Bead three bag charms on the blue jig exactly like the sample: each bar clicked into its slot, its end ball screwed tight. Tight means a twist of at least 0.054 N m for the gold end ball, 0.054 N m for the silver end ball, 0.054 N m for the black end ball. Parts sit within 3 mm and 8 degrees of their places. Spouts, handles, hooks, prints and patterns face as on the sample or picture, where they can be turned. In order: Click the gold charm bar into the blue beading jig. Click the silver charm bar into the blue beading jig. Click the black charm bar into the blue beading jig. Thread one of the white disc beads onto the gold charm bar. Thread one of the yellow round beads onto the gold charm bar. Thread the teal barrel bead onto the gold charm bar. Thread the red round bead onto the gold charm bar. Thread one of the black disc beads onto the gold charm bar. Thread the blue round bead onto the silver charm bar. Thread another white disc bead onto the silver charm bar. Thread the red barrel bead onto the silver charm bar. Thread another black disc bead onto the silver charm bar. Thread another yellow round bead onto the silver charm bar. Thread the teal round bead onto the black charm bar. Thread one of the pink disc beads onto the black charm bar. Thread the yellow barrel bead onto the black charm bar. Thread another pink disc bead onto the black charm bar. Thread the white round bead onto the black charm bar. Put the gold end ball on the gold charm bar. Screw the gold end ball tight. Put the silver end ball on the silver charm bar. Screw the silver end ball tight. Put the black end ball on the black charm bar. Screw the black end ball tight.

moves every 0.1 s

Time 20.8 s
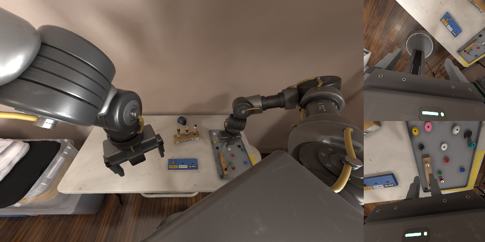C546 R561663350500600500600500508024e613561340 L468590292500600500588500547110e426479265

hold
R501500501500501499500
hold
hold
R500507499
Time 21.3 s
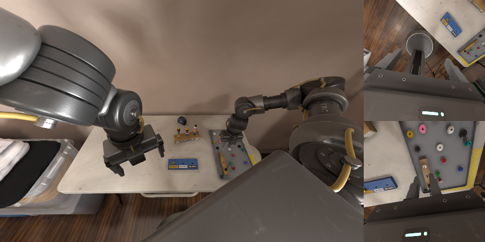C546 R564663351500600500600500502024e614561339 L468590292500600500588500547110e426479265

R500516499
R500529499
R500537500e488513508
R500541500e488517507
R500537500e488517506
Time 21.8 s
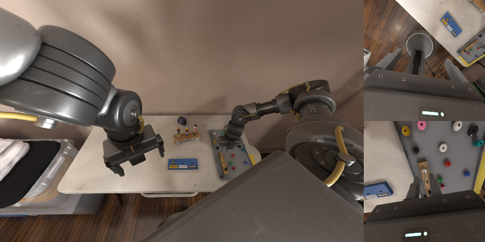C546 R564677351500600500600500502024e609567342 L468590292500600500588500547110e426479265

R500528499
R500518500
R500508500
hold
hold
R500500499500500500476
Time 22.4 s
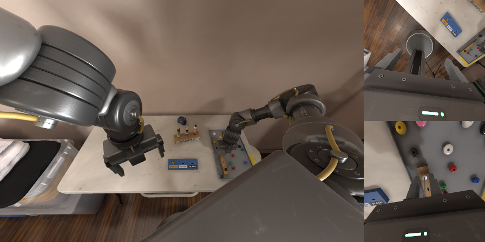C546 R564685351500600500600500502024e606571343 L468590292500600500588500547110e426479265

hold
hold
hold
hold
hold
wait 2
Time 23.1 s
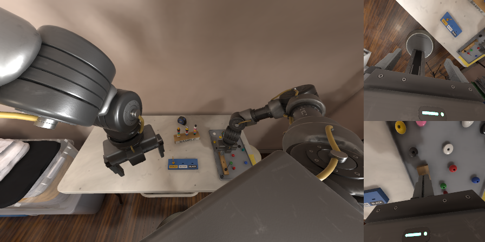C546 R564686350500600500600500502002e606571343 L468590292500600500588500547110e426479265

R500491500
R499482500500499500500
R498473500500494500500
R496469499500488500500
R491469498500483500500
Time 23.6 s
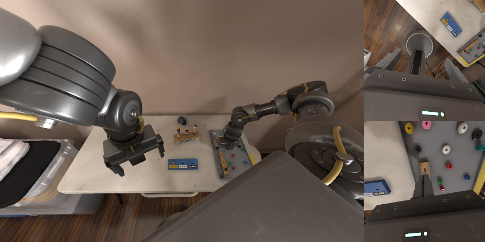C546 R563677350500600500600500510002e609567342 L468590292500600500588500547110e426479265

R484473496500481500500
R476482495500480500500
R470491494500480500500
R467499493500480500500e470502519
R467504492500480500500
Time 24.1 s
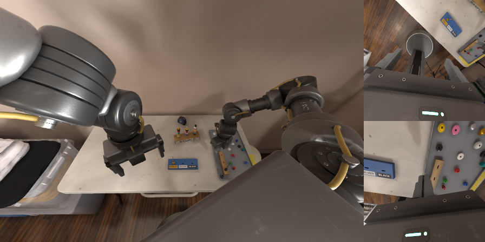C546 R550669347500600500589500545002e602565347 L468590292500600500588500547110e426479265

R467506492500480500500
R467506492500480500500
R468505492500480500500
R468505493500480500500
R467506493500480500500
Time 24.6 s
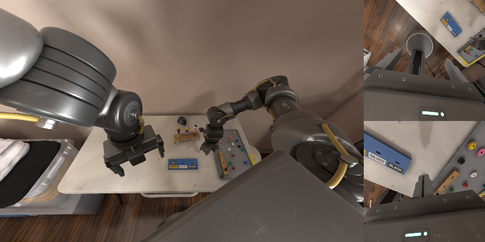C546 R534672344500600500569500573002e586569355 L468590292500600500588500547110e426479265

R466506493500481500500
R466506492500481500500
R467505492500480500500e462506508
R467505492500480500500e461504507
R468505492500480500500e462504505
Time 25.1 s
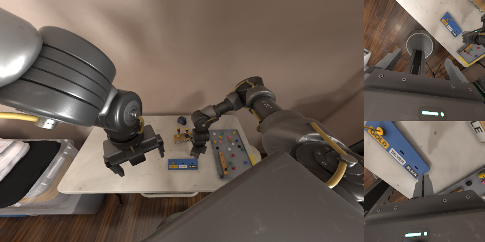C546 R518675340500600500541500591002e567572359 L468590292500600500588500547110e426479265

R468505492500480500500e463505503
R467506492500480500500
R467506493500481500500
R469507493500481500500
R476508494500484501500
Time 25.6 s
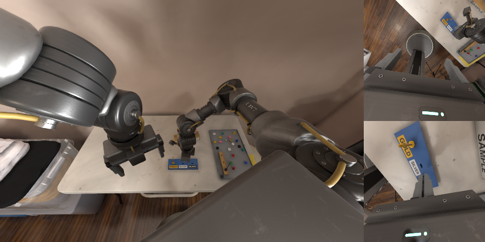C546 R502678336500600500508500600002e549575359 L468590292500600500588500547110e426479265

R484509496500487501500
R492506498
R497503500
R500500500500500500500
R500500500
hold
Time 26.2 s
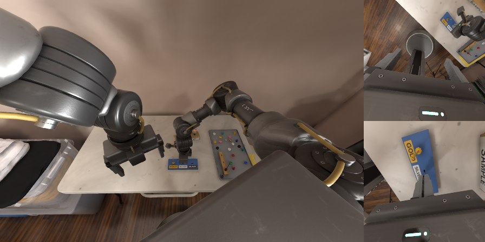C546 R499681336500600500500500600002e545577359 L468590292500600500588500547110e426479265

R500501500
R500503500500499500500
R500505500
R500506500
R500505500
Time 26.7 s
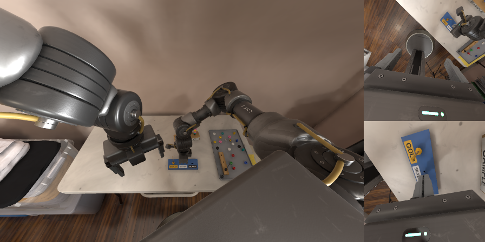C546 R499682336500600500499500600002e545578358 L468590292500600500588500547110e426479265

R500505500
R500505500
R500506500
R500506500
R500506499
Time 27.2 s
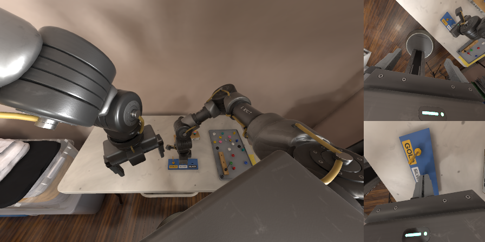C546 R499685336500600500499500600002e545580358 L468590292500600500588500547110e426479265

R500505499
R500505499
R500507500
R500509500
R501512500
